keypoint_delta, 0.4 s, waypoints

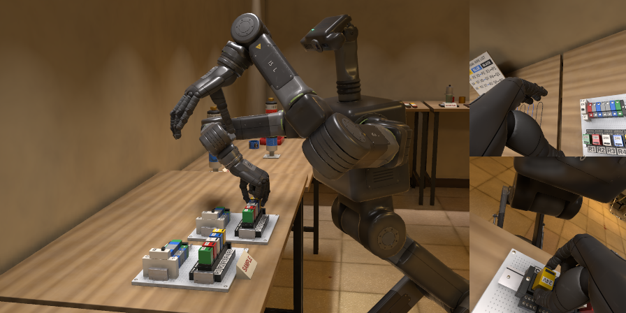R 53 432 1444, 4 99 16, 97 0 -24, 15, tips 15 24 124, 15 63 126, 7 45 63, -10 43 56, -22 41 51. L -69 165 1091, 0 100 0, 97 0 25, 96, tips 15 12 123, 21 -106 124, 4 -106 125, -13 -107 122, -28 -104 102. Base. Camera 502, -1 20 98, 100 3 0

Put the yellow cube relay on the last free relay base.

R500500499491500504509500500t500493500i500510500m500499504r500499502l501500501 L500500500499500499499501499 B500501500
